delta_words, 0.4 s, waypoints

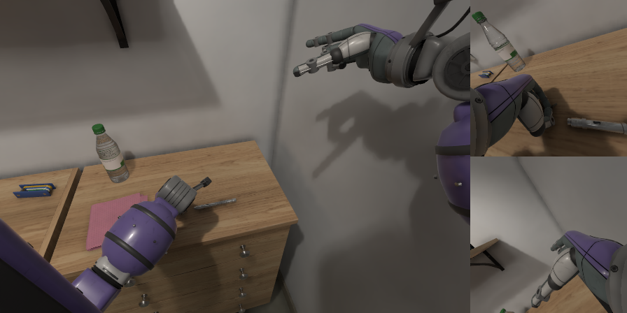R 123 119 411, -86 34 38, 37 -11 92, 72, tips 15 -12 123, 16 105 124, 6 44 75, -10 40 66. L -175 590 448, 11 99 11, 71 0 -70, 0, tips 18 -39 106, 19 -51 108, 6 -43 69, -10 -40 61. Camera 586, 0 64 77, 100 0 0

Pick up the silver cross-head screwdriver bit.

R left 19 down 14 away 9 ccw 1 tipright 2 close 9t500509501i500492501m500500500r500500500 L up 4t500497499i501502499m500500499r500500499
